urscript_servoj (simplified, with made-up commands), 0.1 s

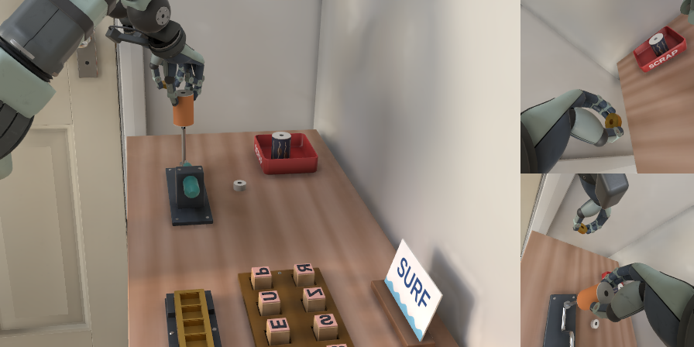R joints 135 2 60 106 44 1 -9, 477 65 985, 0 -1 -100, 91 42 0, 31, tips 13 18 104, 20 61 105, 5 62 105, -8 36 47. L joints 147 27 23 117 33 6 -10, 524 227 959, 0 0 -100, -100 -8 0, 23, tips 13 -21 104, 20 -56 105, 6 -57 105, -9 -36 47. Torso joints 687. Base. Camera -70 -1038 1415, 50 75 -43, 84 -54 3
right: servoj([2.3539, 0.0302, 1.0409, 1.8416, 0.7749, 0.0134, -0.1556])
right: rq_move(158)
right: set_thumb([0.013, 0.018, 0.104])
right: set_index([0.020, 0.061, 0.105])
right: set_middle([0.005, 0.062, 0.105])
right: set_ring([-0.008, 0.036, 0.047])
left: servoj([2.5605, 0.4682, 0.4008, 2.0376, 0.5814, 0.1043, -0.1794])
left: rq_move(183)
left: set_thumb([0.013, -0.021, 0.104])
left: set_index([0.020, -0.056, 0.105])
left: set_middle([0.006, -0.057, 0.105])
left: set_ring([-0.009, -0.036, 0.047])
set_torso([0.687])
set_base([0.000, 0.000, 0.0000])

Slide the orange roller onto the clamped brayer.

right: servoj([2.3469, 0.0277, 1.0362, 1.8432, 0.7712, 0.0224, -0.1549])
right: rq_move(205)
right: set_thumb([0.014, 0.037, 0.099])
right: set_index([0.019, 0.052, 0.103])
right: set_middle([0.005, 0.051, 0.102])
left: servoj([2.5614, 0.4685, 0.4008, 2.0385, 0.5817, 0.1044, -0.1793])
left: rq_move(232)
left: set_thumb([0.014, -0.035, 0.101])
left: set_index([0.019, -0.051, 0.104])
left: set_middle([0.005, -0.048, 0.102])
set_base([0.000, 0.000, 0.0002])
